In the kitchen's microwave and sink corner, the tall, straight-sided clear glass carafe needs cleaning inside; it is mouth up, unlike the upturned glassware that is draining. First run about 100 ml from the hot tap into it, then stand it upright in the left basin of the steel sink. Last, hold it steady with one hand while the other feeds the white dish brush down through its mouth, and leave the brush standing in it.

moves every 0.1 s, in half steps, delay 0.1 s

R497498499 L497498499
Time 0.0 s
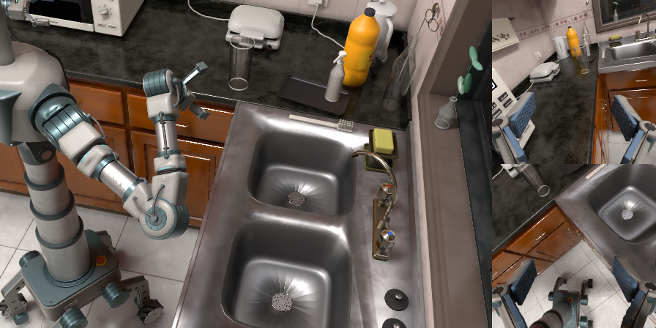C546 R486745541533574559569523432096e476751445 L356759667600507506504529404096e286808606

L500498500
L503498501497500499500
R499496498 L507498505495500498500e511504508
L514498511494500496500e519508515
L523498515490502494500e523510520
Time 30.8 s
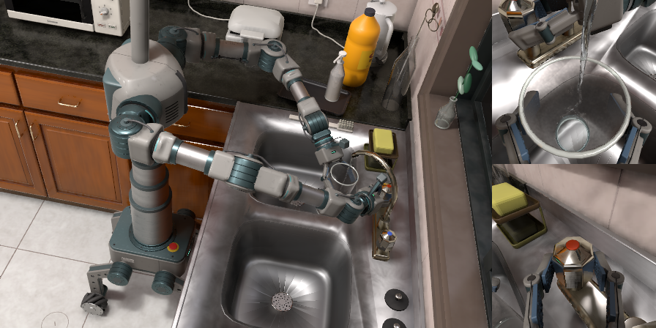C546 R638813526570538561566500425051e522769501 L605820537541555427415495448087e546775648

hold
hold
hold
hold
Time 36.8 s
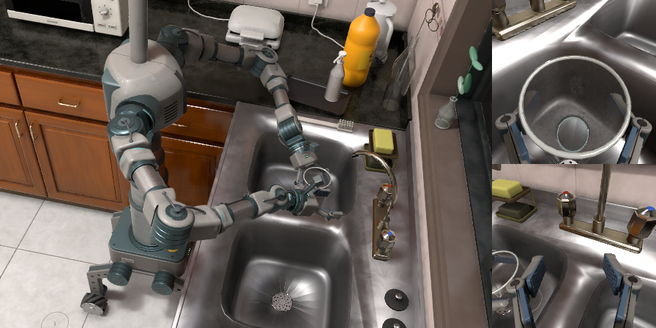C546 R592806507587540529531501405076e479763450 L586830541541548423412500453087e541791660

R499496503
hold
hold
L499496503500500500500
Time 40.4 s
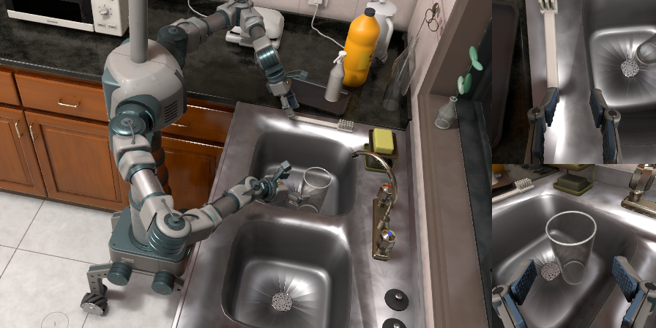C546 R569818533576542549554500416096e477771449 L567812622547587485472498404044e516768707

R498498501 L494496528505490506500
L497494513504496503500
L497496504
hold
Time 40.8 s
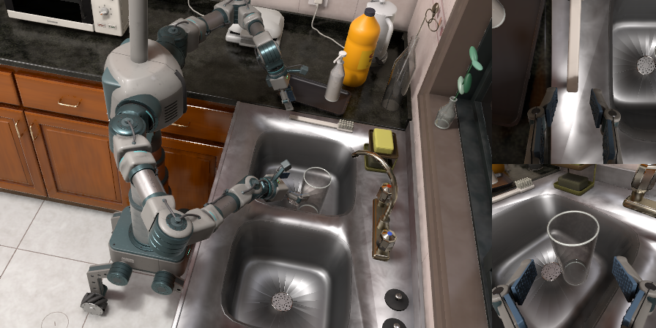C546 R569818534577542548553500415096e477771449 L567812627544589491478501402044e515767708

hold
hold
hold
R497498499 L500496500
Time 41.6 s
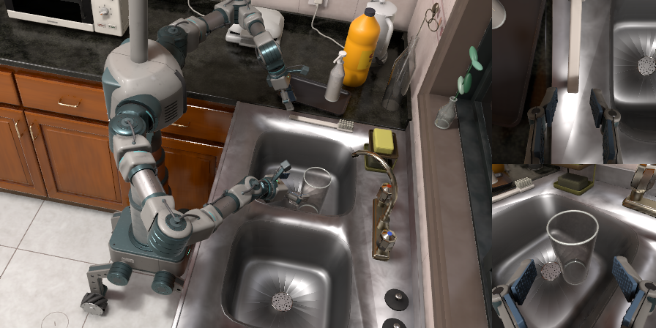C546 R569818533577542548553500415096e477771449 L567812627543590491478501402044e515767708

R504500504 L500500500
R512506510 L504508498
R524514517 L508518498
R535518525 L511526499
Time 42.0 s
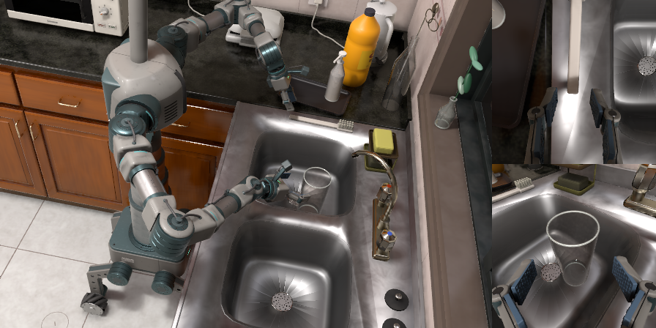C546 R571819535577542548553500416096e481773451 L568813627543590491478501402044e516768707

R541520528 L513530500498498501500
R542524530 L513530500
R539522528 L509528500
R535518525 L506524499
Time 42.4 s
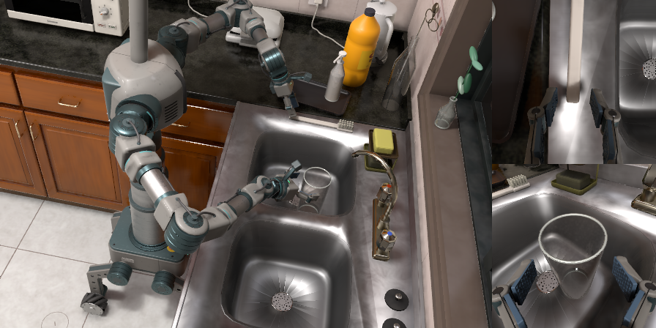C546 R581825541576543549554500416096e490777458 L571821627543590491479500402044e517771706

R530514520 L504518498
R523512515 L502512499
R514506511 L502506499
R508502507 L499504498
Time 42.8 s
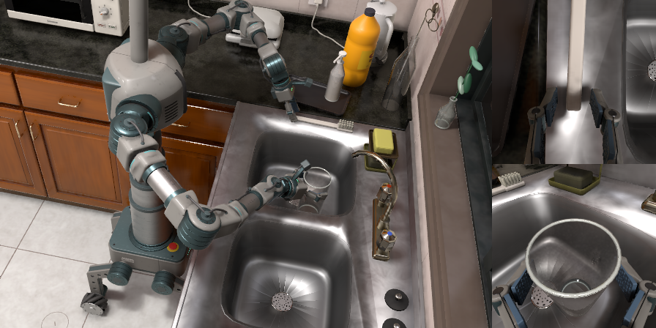C546 R587828545576543548554500416096e495779462 L572825627543590491479500402045e517772706

L497500499
hold
R497496499
hold
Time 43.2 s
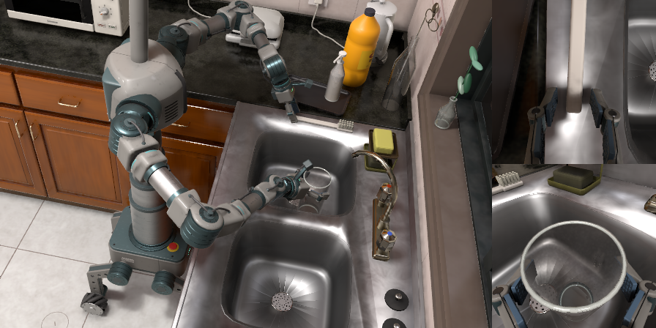C546 R588829546577542548554500416096e496780463 L573826627543590491479500402045e517773706

R497498499500500500460 L497498499500500500460
R497498499500500500460 L497498499500500500460
R497496499500500500460 L497496499500500500460
R497496499500500500490 L497496499500500500470
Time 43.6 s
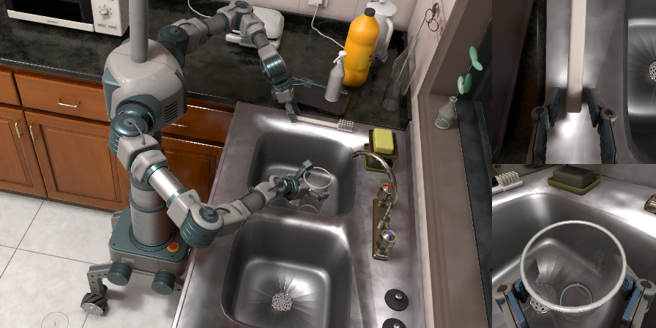C546 R588829546577543548554500416089e496780463 L573826627543590490479500402030e517773706

R497496499500500500490
R497496499500500500490
hold
L497488499
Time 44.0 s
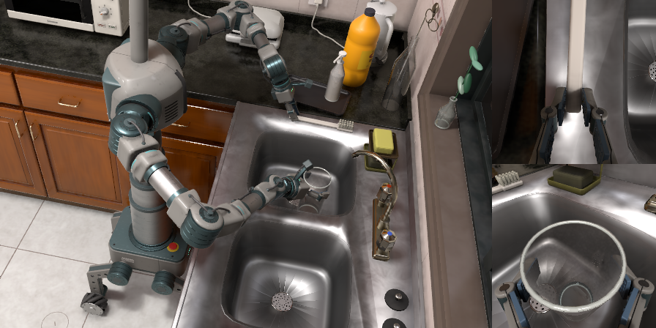C546 R588829546577543548554500416089e496780463 L573826627543590490479500402021e517773706

L497478499e504488498
L498460496498498501500e505480497
L495442491496496504500
L493422486493492508500
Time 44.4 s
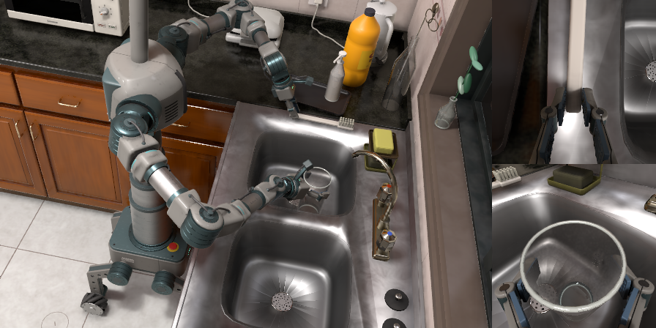C546 R588829546577543548554500416089e496780463 L573821626542590490480499402021e517770706

L493408481489488510500
L490402476487486513500
L488398472483484515500
L489398470484484517500e525462474
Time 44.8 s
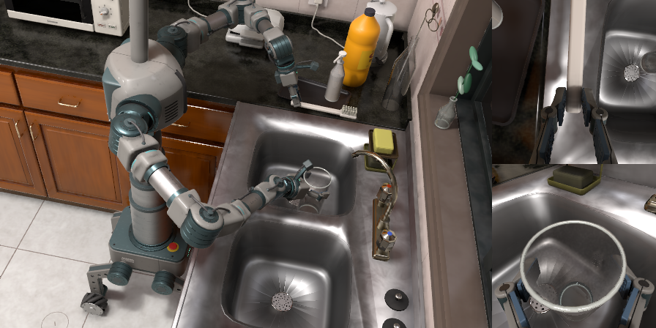C546 R588829546577543548553500416089e496780463 L571803623535593487488491401021e520764703

L490404467484484517500e523460470
L488416459482482518500
L485428452482480518500
L484442441482480518500
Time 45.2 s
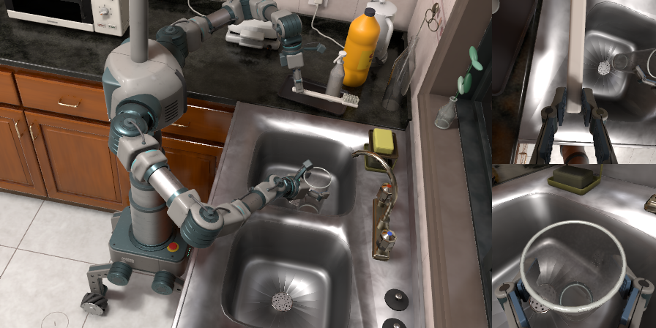C546 R588829546576543548554500416089e496780463 L569781614523595478506476403021e527755695

L485454434480480519500
L486458433479480520500
L489462434479480520500
L493464437480480519500
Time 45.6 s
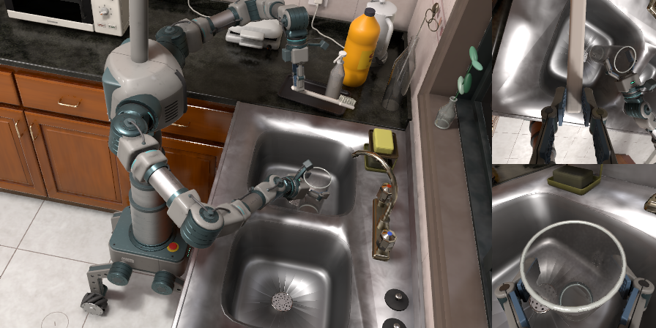C546 R588829546577543548553500416089e496780463 L567772602513594469523467409021e531752688

L494464440480480519500
L497464441479480520500
L501466444479480520500
L502468447479478520500
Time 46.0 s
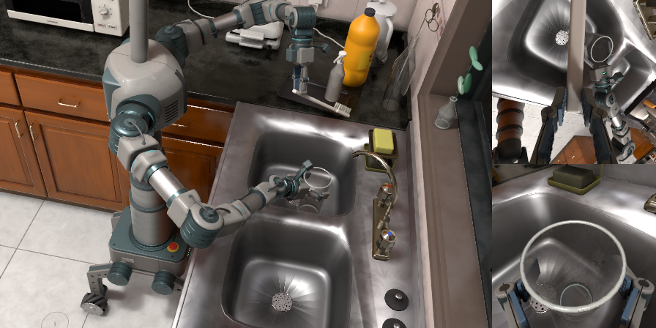C546 R588829546576543548553500416089e496780463 L566764587503590456545459421021e537750677

L506470450480478519500
L508470453480480519500e511496472
L508472453480480522500
L512474458479478520500
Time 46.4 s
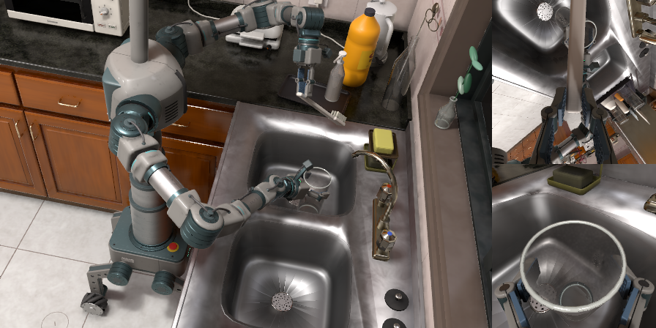C546 R588829546576543548554500416089e496780463 L568758576498582443564458436021e539749672

R498496501 L514476461480478519500
L515478463480480519500
L516480465479480520500
L518484469479478520500
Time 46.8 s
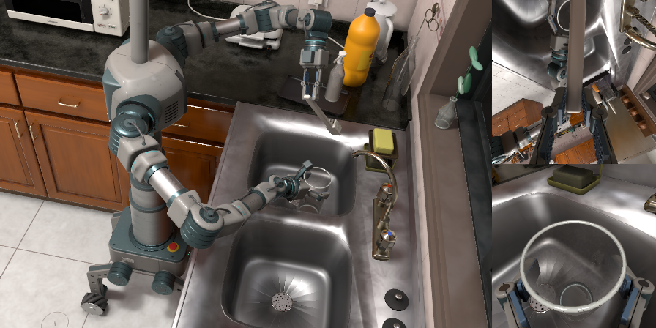C546 R588829546577543548553500416089e496780463 L572754567495573431580461453021e541751668

L517486471480478519500
L518488473481480521500
L520490477480480522500
L519494479479478520500
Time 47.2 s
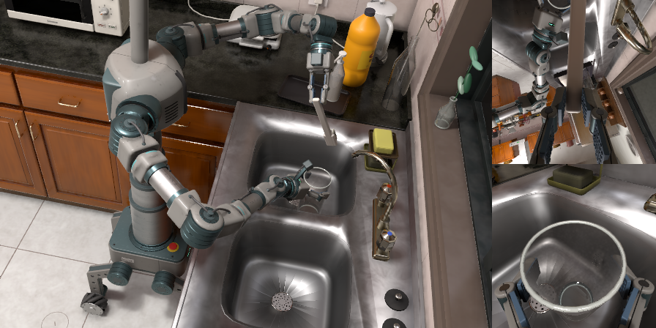C546 R588829546577543548553500416089e496780463 L576752560496561421591470472021e542754666

L517498480480478519500
L518498482481480521500
L519502484481480521500
L517506485480478519500
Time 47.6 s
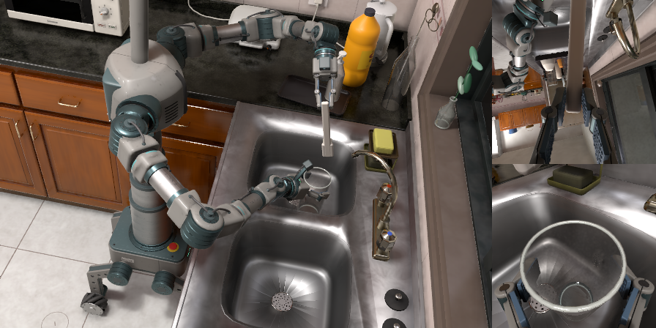C546 R588829546577543548554500416089e496780463 L581752555500549413598483491021e543759666

L514508488480478519500
L513508491482482518500
L510506493484484517500
L506504495488488511500
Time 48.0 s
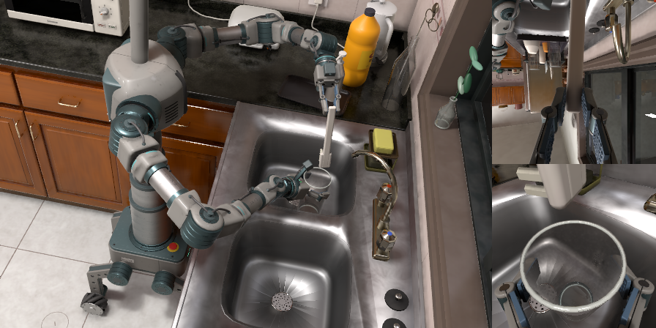C546 R588829546577543548554500416089e496780463 L585754552508537407600498507021e542763668

L503502496494494505500
hold
L498496501498498501500
hold
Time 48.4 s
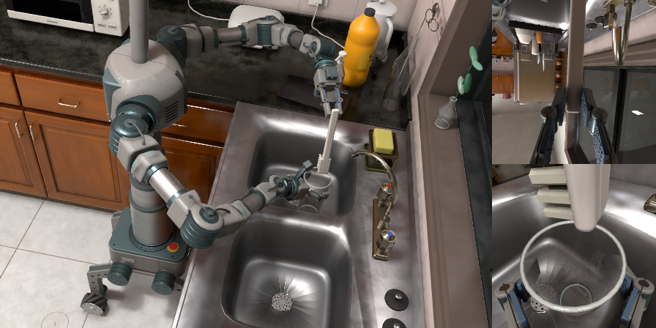C546 R588829546577543548554500416089e496780463 L586755551510533406599503512021e542764668

L496496502500500500500
hold
hold
L496496502
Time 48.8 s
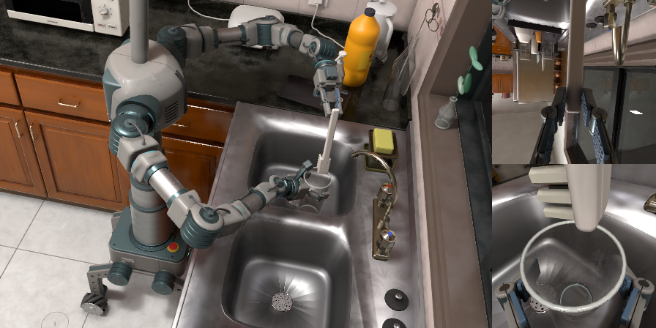C546 R588829546577543548554500416089e496780463 L586755551511533406599503512021e542764668

R497496504
hold
hold
hold
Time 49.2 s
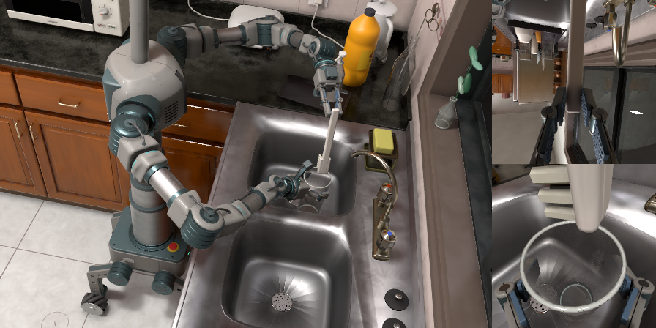C546 R588829546577543548554500416089e496780463 L586755551511533406599503512021e542764668

L496506504
L496516504
L496532504
L496546506497500499500
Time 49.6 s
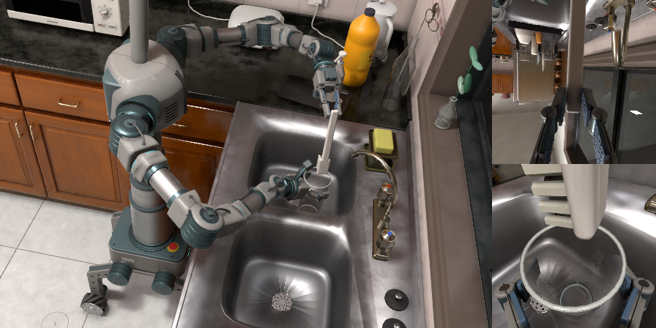C546 R588829546577543548554500416089e496780463 L586758552511533406599503512021e542766670

L496562506
L497570508497500499500
L497572508
L497572508497500499500
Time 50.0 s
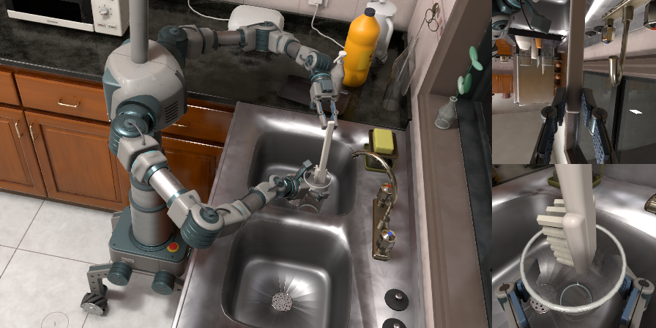C546 R588829546577543548554500416089e496780463 L586772553511531406599503513021e540776673

L495574507
L496574509496500502500
L496572509
L497572508497500499500
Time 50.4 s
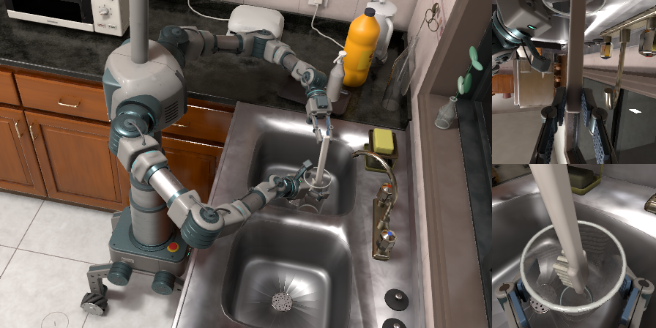C546 R588829546577543548554500416089e496780463 L585789555511529405599504512021e537786675

L497568508
L496566506497500499500
L495556503
L496546500
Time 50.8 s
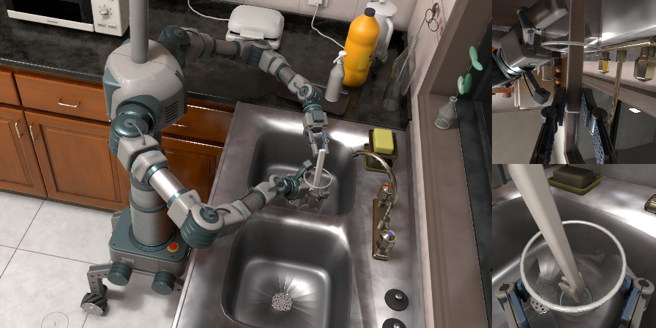C546 R588829546577543548554500416089e496780463 L585805556511527404599503512021e534796675

L497532499
L497522499
L497510499
L497504499
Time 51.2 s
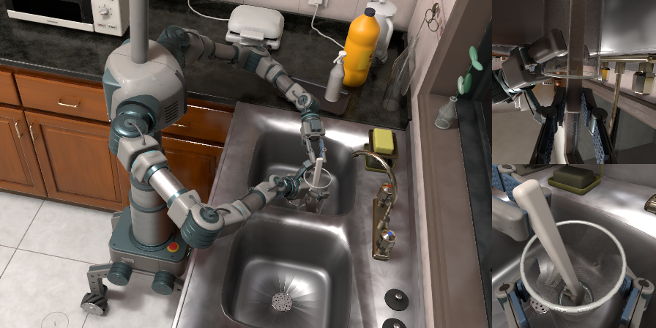C546 R588829546577543548554500416089e496780463 L585811556511527404599503512021e533799674

hold
hold
hold
L498498501500500500534
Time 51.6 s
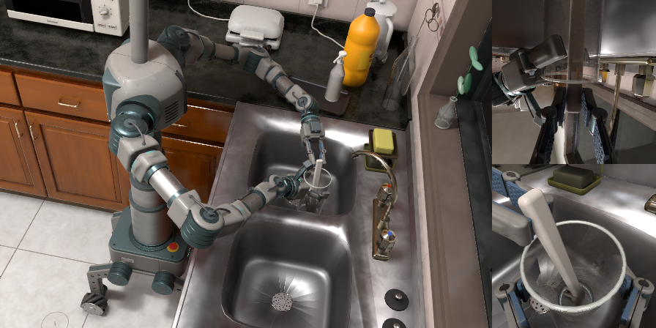C546 R588829546577543548554500416089e496780463 L585812555511527404599503512021e533800674

hold
hold
L496496500
hold
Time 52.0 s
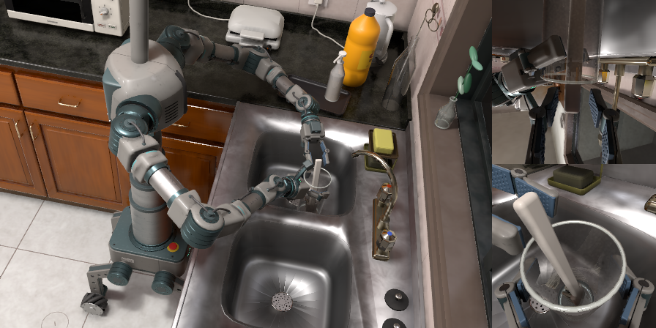C546 R588829546577543548554500416089e496780463 L585812555511527404599503512055e533800674

hold
L497494504
L496488511
R497496499500500500510 L496478518
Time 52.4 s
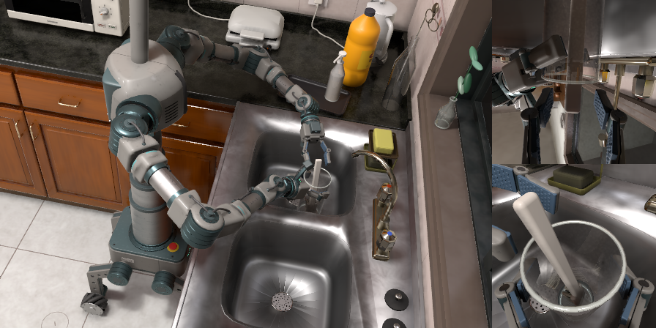C546 R588829546577543548554500416089e496780463 L585812555511527404599503512055e533800674

L494468528
L488458538
L481446543
R494494501 L473436549
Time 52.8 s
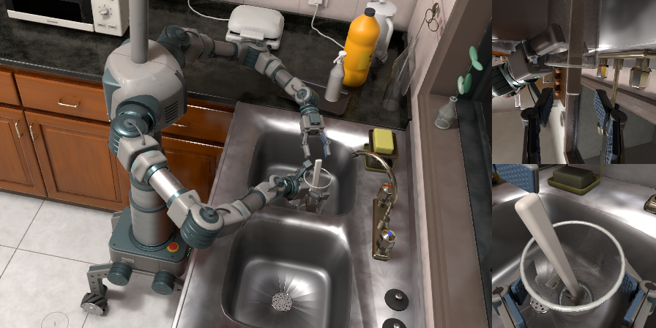C546 R588829546576543548554500416096e496780463 L584806561511527404599503513055e531796680

R489492496 L466430553
R479488490 L464430549
R468482480 L465436542
R458474474 L470448533
